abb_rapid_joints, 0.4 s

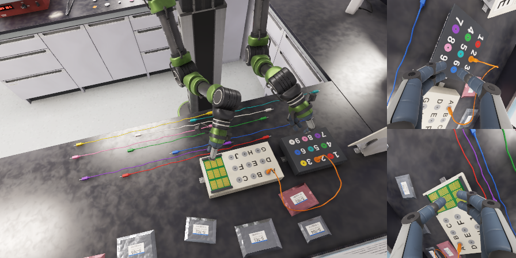R joints -16 22 99 143 81 29, 644 -161 152, 13 -22 -97, -90 39 -21, 20, tips 0 -19 145, 12 18 147, -12 18 146. L joints -11 14 107 144 71 24, 636 224 153, 26 29 -92, 89 31 35, 20, tips 0 19 145, 12 -18 146, -12 -18 146. Torso joints 653. Base. Camera 972 -269 920, -51 7 -86, 24 97 -6
T_ROB_R: MoveAbsJ [-16.2,21.7,99.2,143.3,81.3,29.4], vmax, fine, tool0;
T_ROB_R: g_MoveTo 20.1;
T_ROB_R: Set_thumb [0.0,-19.3,145.2];
T_ROB_R: Set_index [11.5,17.7,146.6];
T_ROB_R: Set_middle [-11.5,18.1,146.4];
T_ROB_L: MoveAbsJ [-11.0,14.1,107.2,143.7,70.9,23.7], vmax, fine, tool0;
T_ROB_L: g_MoveTo 19.9;
T_ROB_L: Set_thumb [0.0,18.9,145.4];
T_ROB_L: Set_index [11.5,-17.8,146.4];
T_ROB_L: Set_middle [-11.5,-18.3,146.3];
Set_torso [652.9];
Set_base [0.0,0.0,0.0];

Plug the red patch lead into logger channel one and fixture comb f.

T_ROB_R: MoveAbsJ [-10.5,19.2,99.4,144.4,78.1,8.6], vmax, fine, tool0;
T_ROB_R: g_MoveTo 19.7;
T_ROB_R: Set_thumb [0.0,-18.8,144.8];
T_ROB_R: Set_index [11.5,17.9,146.0];
T_ROB_R: Set_middle [-11.5,18.6,146.4];
T_ROB_L: MoveAbsJ [-16.9,12.1,106.1,141.3,69.2,7.8], vmax, fine, tool0;
T_ROB_L: Set_thumb [0.0,19.0,145.3];
T_ROB_L: Set_index [11.5,-17.6,146.5];
T_ROB_L: Set_middle [-11.5,-18.2,146.4];
Set_base [0.0,0.1,0.0];
